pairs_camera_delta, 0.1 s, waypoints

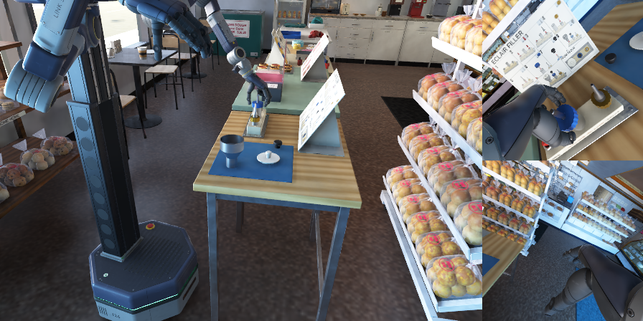R -124 -228 697, 21 78 59, 95 -2 -31, 96, tips 15 -12 123, 21 106 124, 4 106 125, -13 107 122, -28 104 102. L 80 -275 1578, -2 88 48, -97 -14 21, 62, tips 15 -8 124, 24 -85 125, 7 -85 126, -10 -40 66, -21 -40 59. Base. Camera 1460, 2 -88 -48

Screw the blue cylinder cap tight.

R: position x=-1 y=-1 z=+0 rotation rx=+0.0 ry=+0.1 rz=-0.1 thumb thumb_x=+0 thumb_y=+0 thumb_z=+0 | L: position x=-2 y=-1 z=+2 rotation rx=+0.2 ry=-3.3 rz=-1.5 grip=+1 thumb thumb_x=+0 thumb_y=+0 thumb_z=+0 index index_x=+0 index_y=+0 index_z=+0 middle middle_x=+0 middle_y=-1 middle_z=+0 ring ring_x=+0 ring_y=+0 ring_z=+0 little little_x=+0 little_y=+1 little_z=+0 | base forward=+0 left=+0 turn_left=+0.0
